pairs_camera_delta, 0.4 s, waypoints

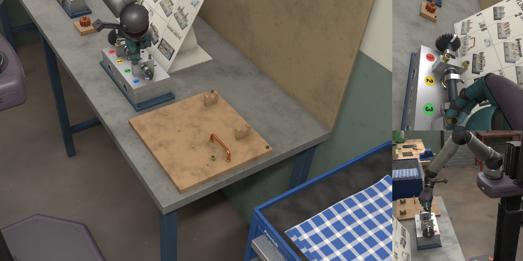R -190 -225 1468, -3 72 69, -5 -69 72, 4, tips 14 36 124, 24 54 125, 6 55 125, -10 43 56, -22 42 51. Base. Camera 971, 3 -73 -69

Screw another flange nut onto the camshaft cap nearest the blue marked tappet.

position x=+0 y=+2 z=-1 rotation rx=-2.3 ry=+45.7 rz=+43.4 grip=-4 thumb thumb_x=+2 thumb_y=+18 thumb_z=-6 index index_x=-2 index_y=-7 index_z=-3 middle middle_x=+0 middle_y=-9 middle_z=-4 ring ring_x=+0 ring_y=+0 ring_z=+0 little little_x=+1 little_y=+0 little_z=+0 | base forward=+0 left=+0 turn_left=+0.0
